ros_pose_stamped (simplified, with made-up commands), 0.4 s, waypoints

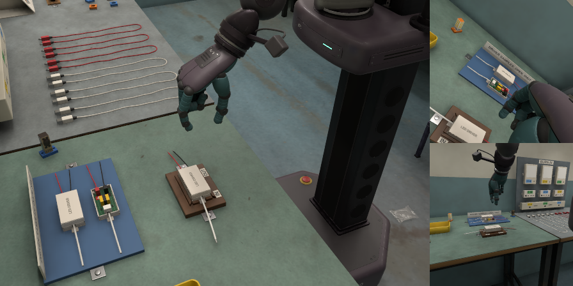R 501 208 170, 0 -1 -100, 100 1 0, 26, tips 15 19 125, 15 75 125, 6 44 74, -10 40 66, -22 39 60. Base. Camera 720 787 615, -30 -72 -63, -92 39 0
pose: {position: {x: 0.5007, y: 0.2082, z: 0.1702}, orientation: {x: 0.703, y: 0.711, z: -0.003, w: 0.001}}
gripper: {position: 0.0259}
thumb: {thumb_x: 0.0149, thumb_y: 0.0187, thumb_z: 0.1248}
index: {index_x: 0.0148, index_y: 0.0754, index_z: 0.1250}
middle: {middle_x: 0.0061, middle_y: 0.0437, middle_z: 0.0741}
ring: {ring_x: -0.0095, ring_y: 0.0399, ring_z: 0.0663}
little: {little_x: -0.0215, little_y: 0.0392, little_z: 0.0598}
base: {forward: 0.0000, left: 0.0000, turn_left: 0.000}

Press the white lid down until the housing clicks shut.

finished: true
